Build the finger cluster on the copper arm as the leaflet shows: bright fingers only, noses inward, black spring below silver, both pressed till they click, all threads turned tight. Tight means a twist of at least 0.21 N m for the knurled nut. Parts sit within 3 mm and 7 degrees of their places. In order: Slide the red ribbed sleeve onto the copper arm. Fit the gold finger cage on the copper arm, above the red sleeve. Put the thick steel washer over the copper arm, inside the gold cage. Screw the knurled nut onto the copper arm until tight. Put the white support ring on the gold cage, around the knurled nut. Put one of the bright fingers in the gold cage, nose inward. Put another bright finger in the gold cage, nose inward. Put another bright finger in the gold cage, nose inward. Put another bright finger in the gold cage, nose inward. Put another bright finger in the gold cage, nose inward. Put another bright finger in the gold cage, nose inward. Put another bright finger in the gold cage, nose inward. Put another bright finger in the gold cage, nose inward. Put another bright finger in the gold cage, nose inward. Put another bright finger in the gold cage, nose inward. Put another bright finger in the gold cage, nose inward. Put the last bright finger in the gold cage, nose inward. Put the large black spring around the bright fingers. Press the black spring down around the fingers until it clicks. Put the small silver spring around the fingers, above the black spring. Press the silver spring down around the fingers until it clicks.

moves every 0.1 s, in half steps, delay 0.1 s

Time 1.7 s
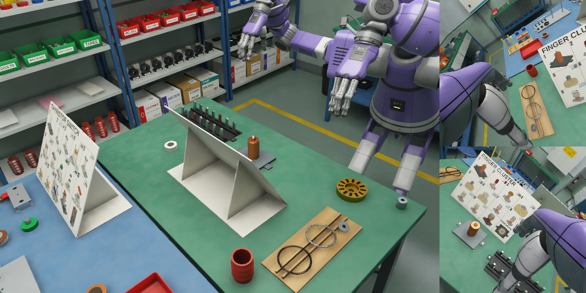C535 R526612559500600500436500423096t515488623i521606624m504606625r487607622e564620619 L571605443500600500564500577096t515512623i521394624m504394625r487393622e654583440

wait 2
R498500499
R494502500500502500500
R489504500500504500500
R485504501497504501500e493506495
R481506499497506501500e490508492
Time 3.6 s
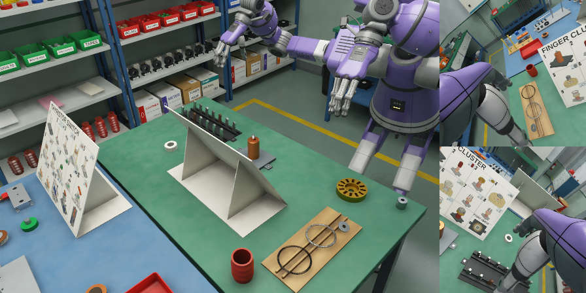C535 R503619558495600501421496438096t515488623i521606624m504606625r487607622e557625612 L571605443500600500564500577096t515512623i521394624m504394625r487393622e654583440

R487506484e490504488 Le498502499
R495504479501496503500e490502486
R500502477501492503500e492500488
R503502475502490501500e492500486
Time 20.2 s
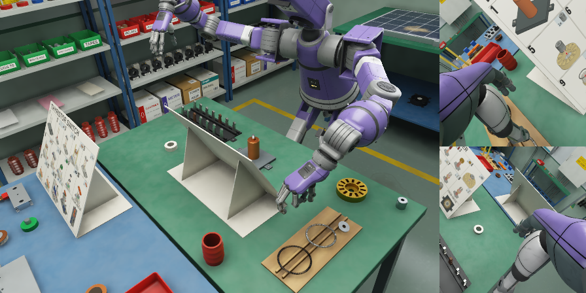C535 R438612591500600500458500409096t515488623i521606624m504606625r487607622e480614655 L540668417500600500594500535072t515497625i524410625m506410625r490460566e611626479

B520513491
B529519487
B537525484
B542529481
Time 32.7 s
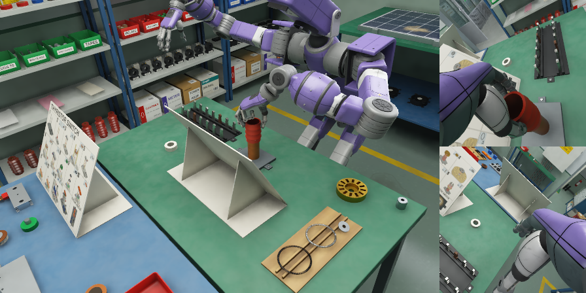C535 R445612599500600500442500418096t515488623i521606624m504606625r487607622e498614654 L518658506500600501594500466051t515487624i524421625m506422625r489457556e600628456

L500510500
L500506500
L500502500
hold
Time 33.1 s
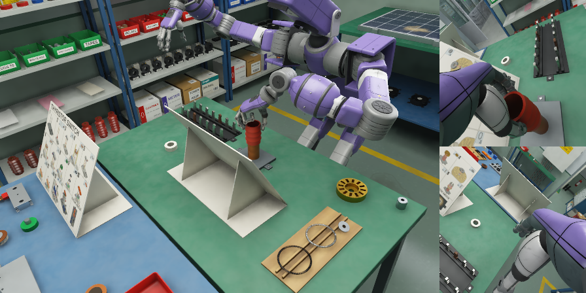C535 R445612599500600500442500418096t515488623i521606624m504606625r487607622e498614654 L518660506500600501594500466051t515487624i524421625m506422625r489457556e600629456

hold
L500514500
L500528500
L500538500
L500540500e510516499
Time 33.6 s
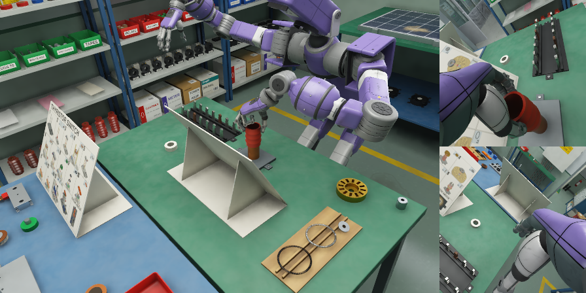C535 R445612599500600500442500418096t515488623i521606624m504606625r487607622e498614654 L518663506500600501594500466051t515487624i524421625m506422625r489457556e601631456

L500542500e510514499
L500540500
L500534500i498513498m501511498
L500526500
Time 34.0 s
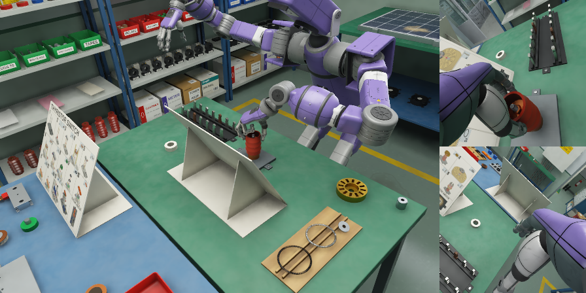C535 R445612599500600500442500418096t515488623i521606624m504606625r487607622e498614655 L518672506500600501594500465051t515487624i524421625m506422625r489457556e602634456

L500518500
L500514500
hold
hold
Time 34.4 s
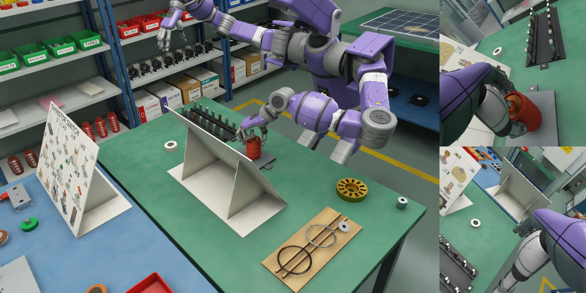C535 R445612599500600500442500418096t515488623i521606624m504606625r487607622e498614655 L518677506500600501594500465051t515487624i523421625m507421625r489457556e603637457

hold
L500500500t501488499i499506499m500506499
Lt500501500i500501500m500501500
Li500499500m500499500
Lt500501500i500498500m500498500
Lt500501500i500497500m500497500
Lt500502500i500497500m500497500
Lt500508500i500492500m500491500r500502504
Lt500512500i500487500m500487500r500501505
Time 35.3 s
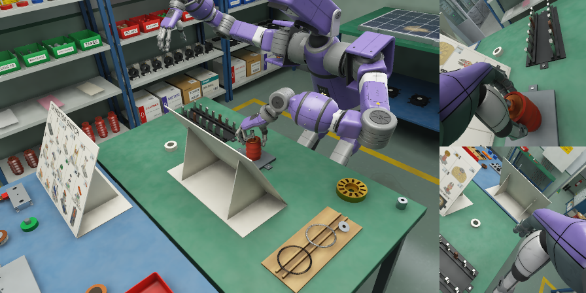C535 R445612599500600500442500418096t515488623i521606624m504606625r487607622e498614655 L518677506500600501594500466057t515491624i524418625m507418626r489457556e603637457

Lt500515500i500484500m500483500r500501505
Lt500516498i500487500m500483499r501501505
Lt500510498i500492499m500488499r501501505
Li500494499
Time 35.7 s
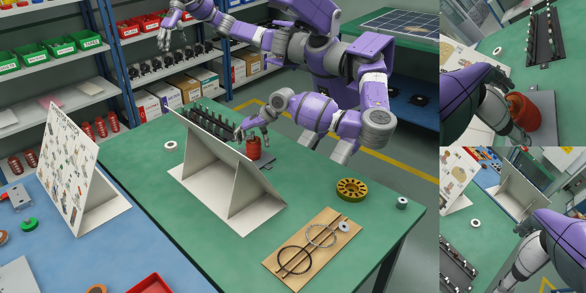C535 R445612599500600500442500418096t515488623i521606624m504606625r487607622e498614655 L518677506500600501594500466091t515507624i524401625m507400626r490459562e603637457

Li500495499
hold
Lr500501501
hold
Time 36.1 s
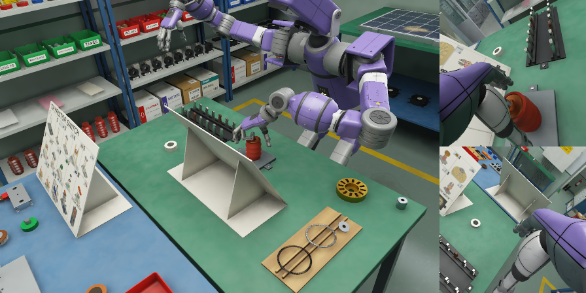C535 R445612599500600500442500418096t515488623i521606624m504606625r487607622e498614655 L518677506500600501594500466096t515512623i524394624m507394625r490459566e603637457

hold
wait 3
L501478498500498500500
L501436498500496500500
L517410487500492500500
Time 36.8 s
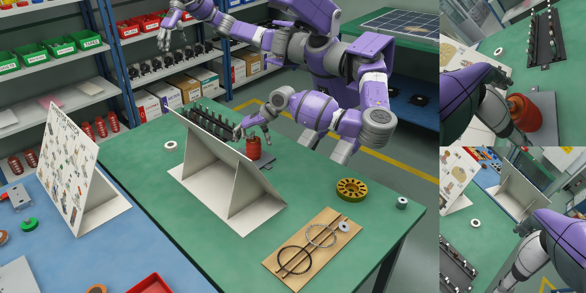C535 R445612599500600500442500418096t515488623i521606624m504606625r487607622e498614655 L518674506500600501594500467096t515512623i524394624m507394625r490460566e603636457

L545412469500486500500
L571448449500482500500e583466483
L591496436500480500500e619486489
L601528430500480500500e640500501
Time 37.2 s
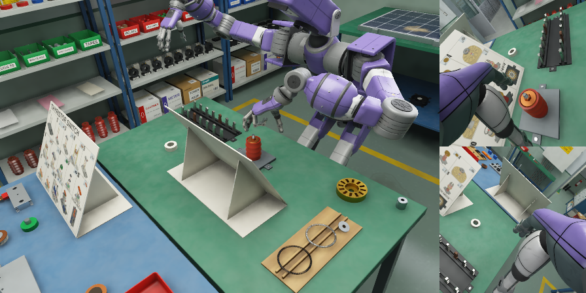C535 R445613599500600500442500418096t515488623i521606624m504606625r487607622e498614655 L529659498499600501597501477096t515512623i524394624m507394625r490460566e612628454

L604538430501478498500
L602540429501478498500
L602540429498478499500
L605540428498478499500
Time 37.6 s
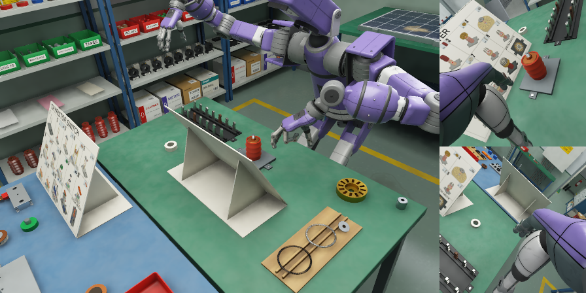C535 R445613599500600500442500418096t515488623i521606624m504606625r487607622e499614655 L552667482499600501600501494096t515512623i524394624m507394625r490460566e644627457

L602540429499478497500
L602540429499480497500
L599538429500482500500e586464571
L594538433500484500500
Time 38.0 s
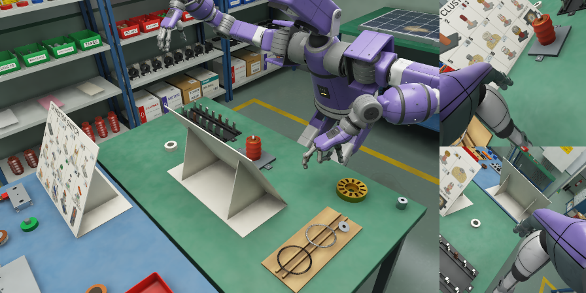C535 R445612599500600500442500418096t515488623i521606624m504606625r487607622e499614655 L575676467500600500600500510096t515512623i524394624m507394625r490460566e670619471

L583536441500488500500
L566538454499494497500
L544538470
L524528484
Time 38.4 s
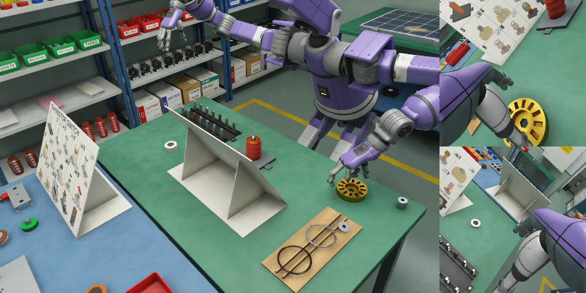C535 R445612599500600500442500418096t515488623i521606624m504606625r487607622e498614655 L591684455500600500599500517096t515512623i524394624m507394625r490460566e681614482

L509512494
hold
hold
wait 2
L499500502
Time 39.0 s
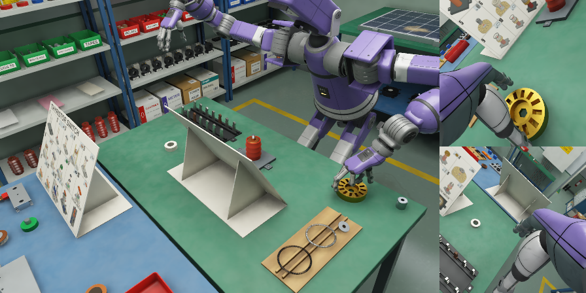C535 R445612599500600500442500418096t515488623i521606624m504606625r487607622e498614655 L593687454500600500599500517096t515512623i524394624m507394625r490460566e681613482

hold
hold
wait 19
L499510502
L501518503
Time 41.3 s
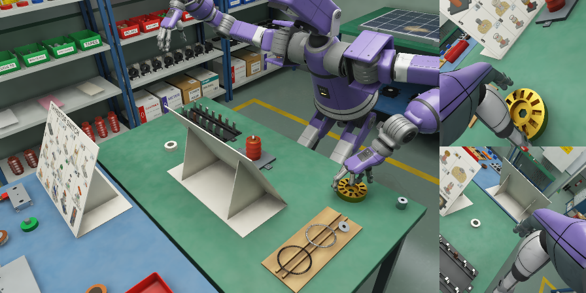C535 R445612599500600500442500418096t515488623i521606624m504606625r487607622e498614655 L593687454500600500599500517096t515512623i524394624m507394625r490460566e681613482

L502522501
L502520501
L500514500
L498508499
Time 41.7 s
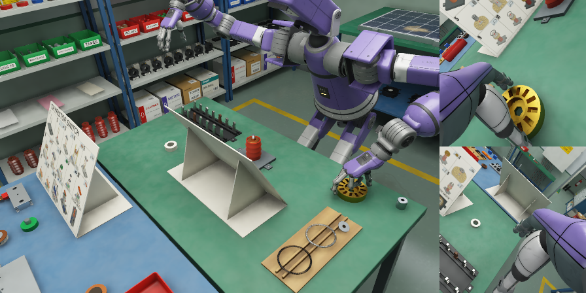C535 R445612599500600500442500418096t515488623i521606624m504606625r487607622e498614655 L593691454500600500599500517096t515512623i524394624m507394625r490460566e680614481

L500504500
hold
L500500500
hold
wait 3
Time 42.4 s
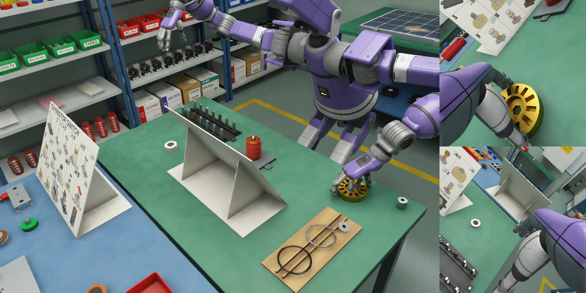C535 R445612599500600500442500418096t515488623i521606624m504606625r487607622e498614655 L593692454500600500599500517096t515512623i524394624m507394625r490460566e680614481

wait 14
L500502500t500491501i500504501m500505500
Lt500490501i500505501m500506500
Lt500490501i500505501m500506500
L500500500t500498501i500506500m500506500
Li500505500m500501501
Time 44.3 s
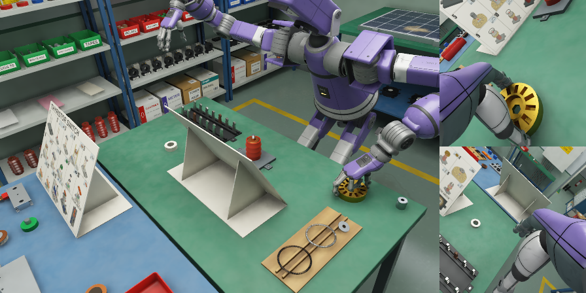C535 R445612599500600500442500418096t515488623i521606624m504606625r487607622e498614655 L593692454500600500599500517090t515505624i524399625m507399625r490460566e680614481

Lt500490502i500502501m500503501r500500499
Lt501476502i500505502m500508501r500500497
Lt501465500i499511503m500514500
Lt502465498i499515502m499516499r500500497
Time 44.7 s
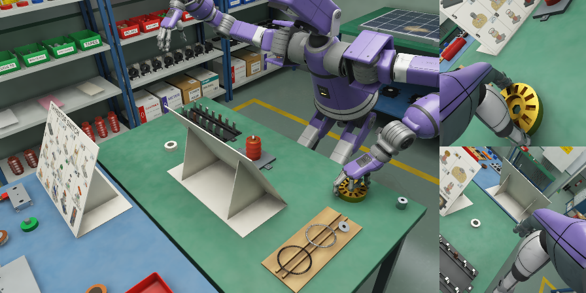C535 R445612599500600500442500418096t515488623i521606624m504606625r487607622e498614655 L593692454500600500599500517087t515503625i524400626m507400625r490460564e680614481

Lt502466499r500500497
Li499516502r500500497
Li499514502r500500497
L497496501m500516500r500500497
L486468508
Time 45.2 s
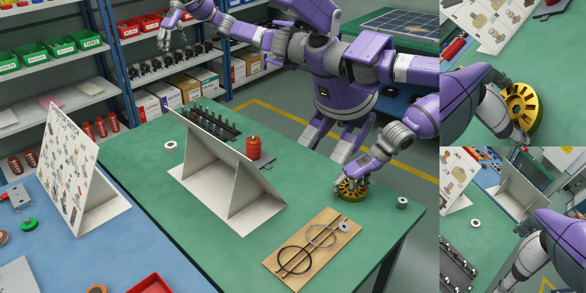C535 R445612599500600500442500418096t515488623i521606624m504606625r487607622e498614655 L593692454500600500599500517087t515503624i524401626m506401625r490460561e680614481

L469436521499504502500t501466499r500499497
L443428540499510502500
L418436558500516500500
L404446565500518500500r499499499
